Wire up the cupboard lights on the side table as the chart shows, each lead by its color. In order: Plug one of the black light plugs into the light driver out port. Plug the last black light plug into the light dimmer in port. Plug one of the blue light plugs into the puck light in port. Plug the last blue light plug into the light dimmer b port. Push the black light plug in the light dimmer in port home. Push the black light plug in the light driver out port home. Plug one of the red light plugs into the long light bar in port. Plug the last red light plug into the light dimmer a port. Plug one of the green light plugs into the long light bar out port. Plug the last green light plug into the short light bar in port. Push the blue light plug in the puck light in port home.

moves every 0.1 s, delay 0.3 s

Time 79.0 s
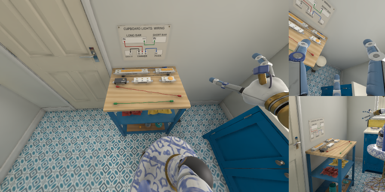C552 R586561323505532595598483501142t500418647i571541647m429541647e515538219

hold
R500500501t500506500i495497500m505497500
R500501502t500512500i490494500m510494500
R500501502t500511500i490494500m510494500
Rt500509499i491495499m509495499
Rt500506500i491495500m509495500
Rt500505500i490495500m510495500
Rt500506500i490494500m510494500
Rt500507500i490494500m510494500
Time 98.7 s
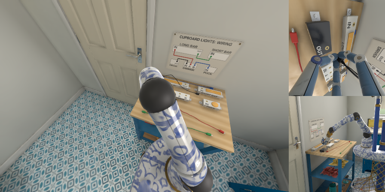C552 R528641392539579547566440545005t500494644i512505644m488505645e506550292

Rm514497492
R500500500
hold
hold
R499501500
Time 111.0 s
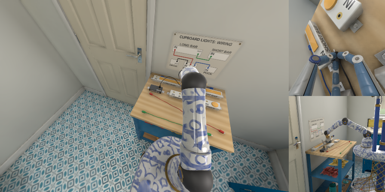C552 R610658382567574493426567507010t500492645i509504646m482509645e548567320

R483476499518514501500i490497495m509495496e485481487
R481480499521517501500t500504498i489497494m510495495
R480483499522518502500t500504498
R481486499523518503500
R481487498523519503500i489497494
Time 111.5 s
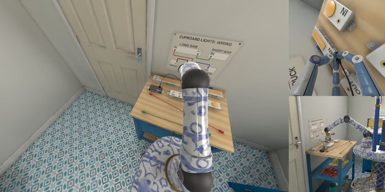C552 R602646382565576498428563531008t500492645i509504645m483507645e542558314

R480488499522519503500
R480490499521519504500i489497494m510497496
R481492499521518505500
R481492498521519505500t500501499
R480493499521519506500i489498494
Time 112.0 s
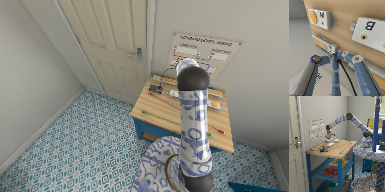C552 R592639382562578508444537574006t500494644i508503645m484505644e535551306

R481494499521519506500
R481495499521519506500
R480496499521519507500t500501500
R480497499520519508500
R481498499520519508500i488498494
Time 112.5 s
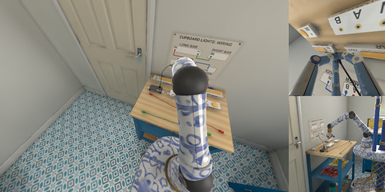C552 R582635381558580518471499596006t500493644i508503645m484505644e528546299

R481499499520519508500
R481500499520519509500m511497495
R481501498520519510500
R481503498520519510500i488499494
R480506499519519511500
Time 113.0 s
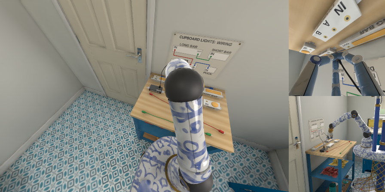C552 R571634381554580527508463592006t500493644i508503645m484505644e522544294

R480509499518518511500
R482513499515515509500
R484517499511511506500
R488520500506506504500
R494519500m512498495
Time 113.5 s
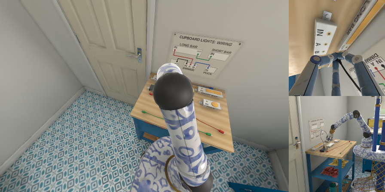C552 R561637381549579537545441567006t500493644i508504645m484505644e513545290

R498512500
R499505499
hold
R500499500
hold
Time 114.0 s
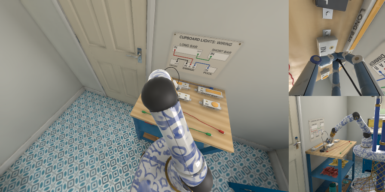C552 R557645381548578539553438558006t500493644i508504645m484506644e509549292

Rm512497494
R500500500
Ri487499493
R500501500
R500502501499500501500
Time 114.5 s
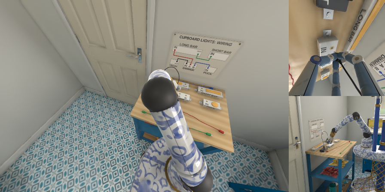C552 R557645381548578539553438559006t500493644i508504645m484505644e509549292

R500503501498500502500
R500504501497500502500
R500504500497500502500
R500505501
R501504501
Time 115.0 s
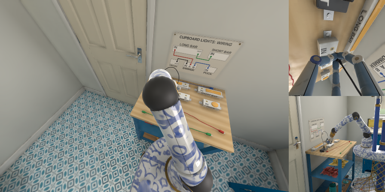C552 R556646381547580538554440560006t500494644i508504645m484505644e510549293

R500504500
R500504499
R500504500
R500504500
R501505500
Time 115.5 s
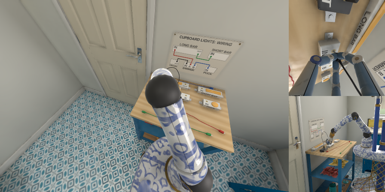C552 R556649381546581536555442561006t500494644i508504645m484505644e511549295

R501505500t500500501i487499494m512498495
hold
hold
hold
hold
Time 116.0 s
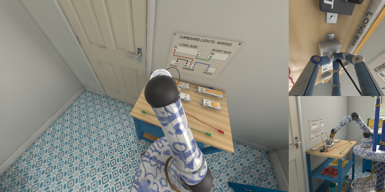C552 R556650381546581536554442561005t500494644i508505645m484506643e511550296

hold
Rt500503498i481495489m517494491
R502502501t500509494i475491482m523490485
R502502501499500500500m524490485
hold
R502502500t500507496
R502504501i475492482
R502507501
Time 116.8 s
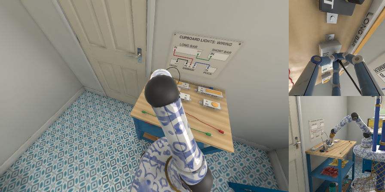C552 R556650381546581536554443561004t500496643i507504644m484506643e511550296

R502509501
R503510500t500506497i476492484
R503511501i476492483m524492486
R503509501t500512493i480488486m521492490
hold
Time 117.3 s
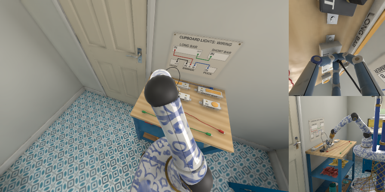C552 R557652382546581536554443561004t500496643i507505644m484505643e511551297

Rt500511493
R502500502m521492489
hold
hold
hold
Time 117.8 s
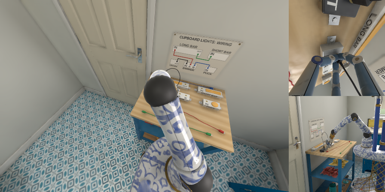C552 R556652381546581536554443561003t500498642i507505644m484505643e511551297

hold
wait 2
R502501500t500505496i489494493m511496495
R502499500t500501500i499500500m501500500
Rt500499500i501500500m499500500
R501498499t500499500i501501500m499501500
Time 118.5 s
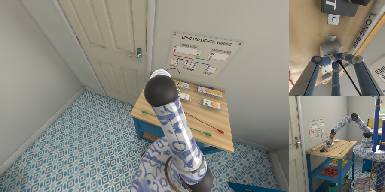C552 R556652381546582535555443561003t500497642i507504644m484504643e511551297

R499491497t500498499i501501499m499502499
R498482495t500498500i501501500m498502500
R503471494499500500500t500487502i508505500m493506501
R513465496498499500500t500486503i509506501m494507502
R530465501495496498500t500488502m496506502
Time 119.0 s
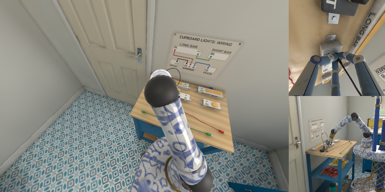C552 R556649380546581536554443561008t500494643i510506645m482505643e511549294

R544470506492493496500t500500502i500500502m501503502
R553477511490492495500t500502501i498499501
R555484513490492495500t500503501i497498501m503499501
R557490514490491495500t500504500i496497500m504498500
R557495515489490495500t500504500i496497500m504498500
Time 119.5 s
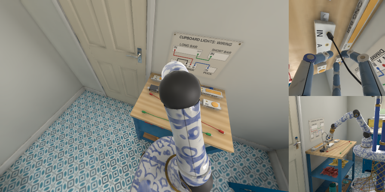C552 R570633381546583532548446570027t500482646i518510646m477513646e525542292

R557499515489490495500t500505500i495497500m505498500
R557501516490491495500t500505500i495498500m504498500
R559502516491491496500t500505500i497503500m504497500
R562504516491492497500t500505500m504497500
R562510515491493499500t500505500m504497500
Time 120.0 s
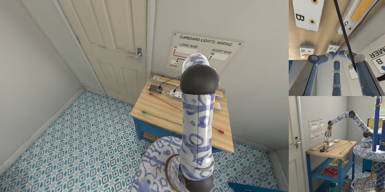C552 R599630388550584523530458586017t500488647i516503647m482510647e541549305

R553519516491492499500t500505500m505498500
R543523514493493499500t500505500m505498500
R535525511495495499500t500501500m505497500
R522523507498497498500m505497500
R512520505m505496500
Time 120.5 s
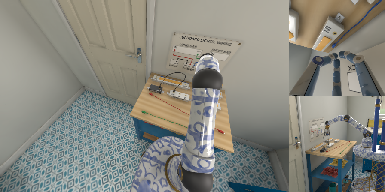C552 R628636396552584516514473595006t500496647i512507647m488507647e561565317

R505511502m506496499
Rt500504498i495497498m506497497
Rm506497496
Ri495497498
R500500500
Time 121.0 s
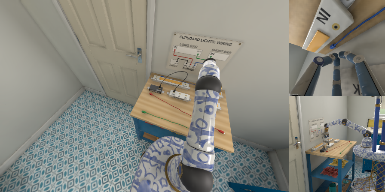C552 R637646399553584515511476597003t500495647i512507647m492504648e565573320

hold
hold
Rm505497497
Rt500503498
hold
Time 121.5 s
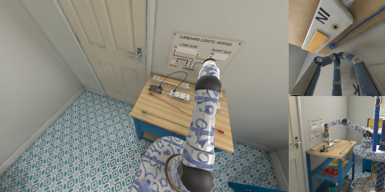C552 R637646399553584515510476596000t500496647i509505646m492505647e565573321

hold
R502503501m504497497
R504507502m504498497
R505511502499499501500
R505513502t500502498
R504513502
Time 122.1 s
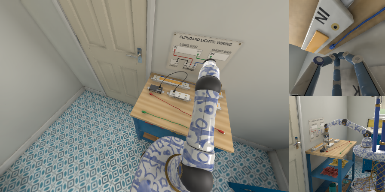C552 R637647400553584515510476596000t500496646i509505646m492505647e566574321

R503514501
R502513501
R502511500
R501509500
R501507500
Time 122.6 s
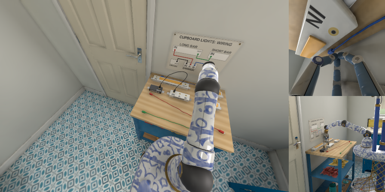C552 R639654400552584515510477597000t500495646i509505646m492505647e568579323

R503504499
R506501497
R511499495
R514499494
R518500493
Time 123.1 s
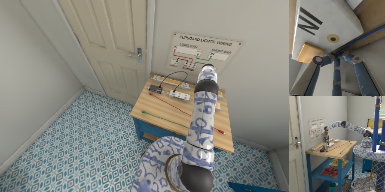C552 R641657400552584515510477597000t500495646i509505646m492505647e569581323

R521500491
R523500490
R523500490t500502499
R522500491
R522500491m503498498
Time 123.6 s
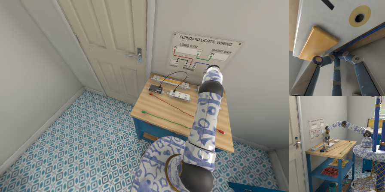C552 R650657396552584515510477597000t500495646i509505646m492505647e575581321

R520500492
R518500492
R514500495
R510499495
R504494497m504499498
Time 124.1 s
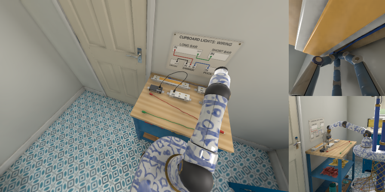C552 R661657392552584515510477597000t500495646i509505646m492505646e582584319

R501486497t500501499m503499498
R498479496t500495500i502501499m498502499
R497476494499499500500t500483501i510505501m489507501
R496476493495493498500t500478501i515508501m483510501
R496477492490485497500t500481500i513508501
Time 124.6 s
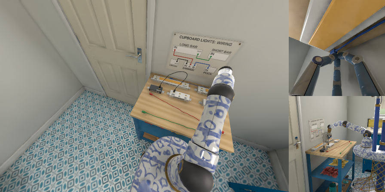C552 R663652390552584515510476597002t500494646i509505646m492506646e582581317

R495480492484477495500t500490500
R496485492480471494500m496501500
R497489494477468493500m499500500
R498492494477468493500
R498496495476468493500t500501500
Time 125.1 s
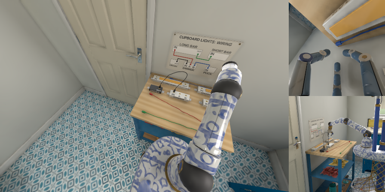C552 R661641386554583515478497598041t500471646i523514646m475515647e580571313

R498499497476467493500m501499500
R499502498476468494500
R500504499476468494500
R500506501475468494500
R500509504476469494500
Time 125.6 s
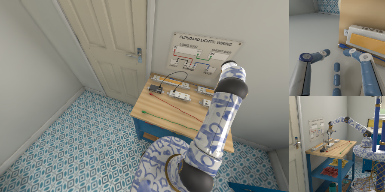C552 R661640384557581512431539562040t500472646i524514646m476515647e580567311

R502513506478472495500
R503515507481476495500
R503514508486482496500
R502511507491488498500
R501506504496494499500
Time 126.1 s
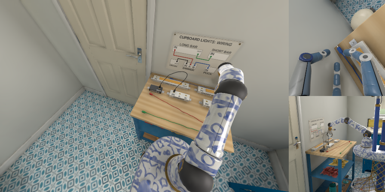C552 R661645386560580510420560500040t500472646i524514646m476514647e583572313

hold
hold
hold
R504501501500499500500t500502500i498499500m503498500
R508503502500497500500m503498499
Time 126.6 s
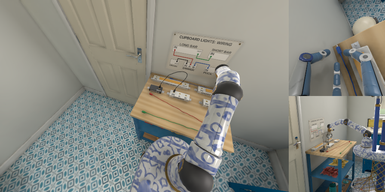C552 R662648388560579510422561486040t500472646i524514646m476514647e584575314

R512505503500495500500t500505498i494496498m507495497
R514506503500493500500t500501500i501500500m501499500
R513508503500493500500t500503499i496498499m504497499
R510509502501495500500t500499501i501500501m498501501
R505509502t500501500i498499500m502499500
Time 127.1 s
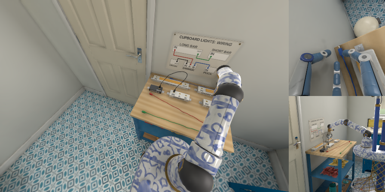C552 R666650389560579514423561481031t500475645i520512645m481511645e587578313

R502510501t500504499i494496498m506497498
R501510500t500500501i501500501m498501501
R500509500t500499501i502501501
R500507500
R500506500
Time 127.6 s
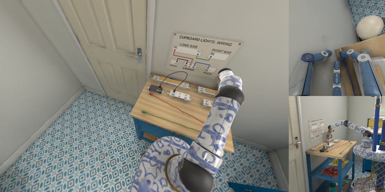C552 R669655390559579517424561478025t500478646i517510645m484509645e589582313

R500505500
R500504500t500503500i498499500m503499500
R500503500t500505500i496498500m505498500
R500504500t500505500
R500505500t500505500i496499500m504499500
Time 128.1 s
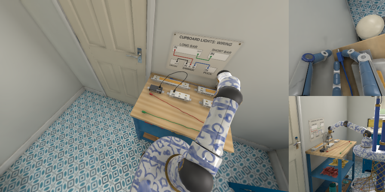C552 R669658390559579517424561478031t500476647i520511646m480511646e589583314

R500505500t500505500i496499501m504499501
Rt500505500i496500501m504500501
R501505500t500505500i499502501m501501501
Rt500505500i501504500m499503500
Rt500505500
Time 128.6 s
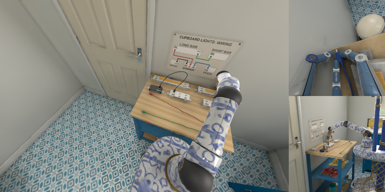C552 R669659390559579518424562478015t500484647i515506646m486505646e590583314

Rt500502498i495501499m505500499
R500504499t500504497i491498497m509497497
R500504499499500500500
Rt500505498
Rt500506497i492498497m508499497
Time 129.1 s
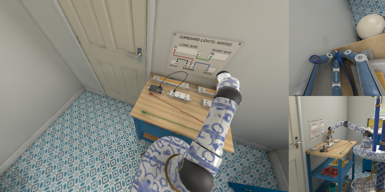C552 R669659390559579518424562479012t500488646i514505645m487505645e590584314

Rt500507497i491497497m509498496
R500502500i490497496m511498495
R500494500t500508496i489496495m512497495
R500485499
R499472495i487496494m512496494
R496464490501501501500t500502499
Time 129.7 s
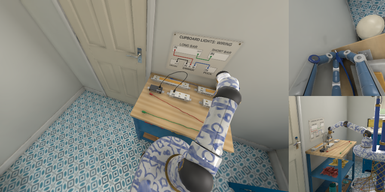C552 R669659390559579517424562478008t500491645i514505645m488504645e589583314

R492458484507506504500i486496493
R490456479514511508500
R489456477517514511500m512497494
R489457478518516513500
R489458481518516514500
